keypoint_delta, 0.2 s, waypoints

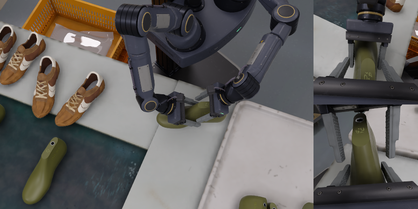R 87 1454 658, 79 61 2, 1 1 -100, 76. L 98 1404 655, -65 76 -1, -1 0 100, 79. Camera 1534, -4 90 43, 100 4 0

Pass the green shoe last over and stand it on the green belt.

R500499500500499490500499510 L502498500
